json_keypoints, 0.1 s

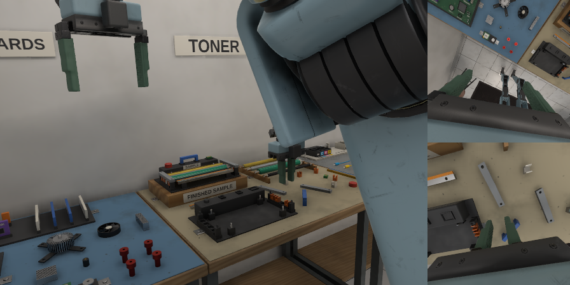R 432 -276 65, 0 0 -100, -26 -97 0, 26. L 426 284 387, 0 0 -100, 0 -100 0, 110. Base. Camera -39 533 384, 68 -70 -21, -73 -69 -5
{"right": {"points": [431.8, -276.2, 185.0, 437.9, -253.9, 65.0, 425.8, -298.6, 65.0]}, "left": {"points": [425.5, 283.9, 506.8, 425.7, 218.8, 386.9, 425.6, 348.8, 386.8]}, "base": [0.0, 0.0, 0.000]}

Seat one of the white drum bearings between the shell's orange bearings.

{"right": {"points": [460.0, -321.6, 180.8, 465.8, -299.2, 60.8, 454.1, -343.9, 60.8]}, "left": {"points": [425.4, 284.1, 506.4, 425.6, 219.1, 386.5, 425.5, 349.1, 386.4]}, "base": [0.1, -0.2, 0.000]}
